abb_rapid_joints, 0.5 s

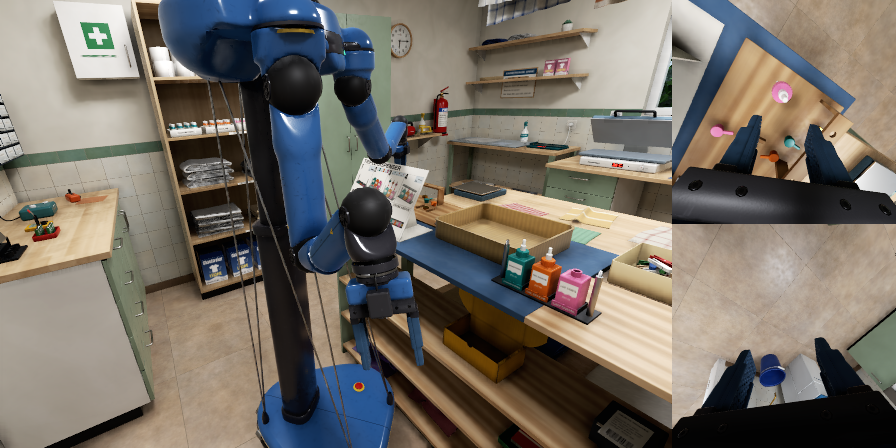R joints 46 -3 134 0 -112 34, 326 -471 181, 22 -23 -95, 96 20 18, 69. L joints 84 41 71 1 -105 -100, 148 814 193, 2 12 -99, 29 95 13, 51. Torso joints 796. Base. Camera 391 -864 555, -32 87 -36, 95 32 -5
T_ROB_R: MoveAbsJ [46.1,-3.0,133.6,0.0,-111.9,33.7], vmax, fine, tool0;
T_ROB_R: g_MoveTo 68.7;
T_ROB_L: MoveAbsJ [83.7,41.1,71.1,0.6,-105.0,-100.4], vmax, fine, tool0;
T_ROB_L: g_MoveTo 50.8;
Set_torso [795.9];
Set_base [0.0,0.0,0.0];

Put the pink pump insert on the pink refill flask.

T_ROB_R: MoveAbsJ [46.0,-3.0,133.6,-0.1,-111.8,33.7], vmax, fine, tool0;
T_ROB_L: MoveAbsJ [85.4,47.0,56.0,-0.1,-102.7,-99.0], vmax, fine, tool0;
Set_base [-0.1,0.0,0.0];
